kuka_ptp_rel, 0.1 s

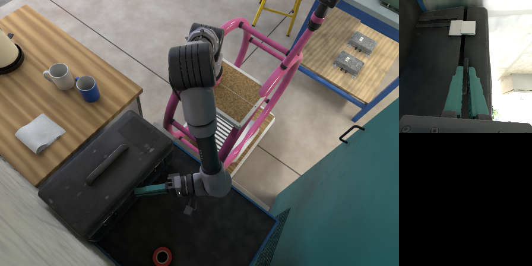R joints -25 47 20 111 -137 117 -147, 792 82 1101, 70 -71 -12, 0 -17 99, 8. Camera 913 326 2014, -40 -22 -89, -61 79 8

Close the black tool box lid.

PTP_REL {A1 -0.77, A2 0.79, A3 -0.92, A4 -0.31, A5 -0.30, A6 0.53, A7 -0.30}
GRIP(0.3)
